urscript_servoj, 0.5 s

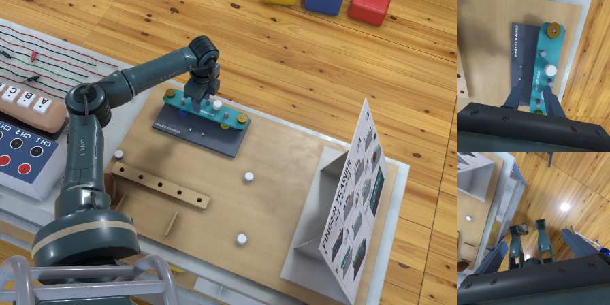R joints 118 37 -88 118 -61 96 -98, 335 -109 328, 0 0 -100, 0 -100 0, 110. L joints 55 82 -55 69 -96 88 -60, 393 631 129, 0 2 -100, 72 69 1, 40. Torso joints 357. Base. Camera 150 -115 1217, 21 45 -87, 95 -31 7
servoj([2.0607, 0.6520, -1.5376, 2.0532, -1.0683, 1.6756, -1.7050]) # right
rq_move(0) # right
servoj([0.9615, 1.4231, -0.9627, 1.1989, -1.6718, 1.5394, -1.0542]) # left
rq_move(162) # left
set_torso([0.357])
set_base([0.000, 0.000, 0.0000])

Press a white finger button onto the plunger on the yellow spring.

servoj([0.8707, 1.4646, -0.9852, 1.6390, -1.6613, 1.4614, -0.6462]) # left
set_base([0.000, 0.000, 0.0003])
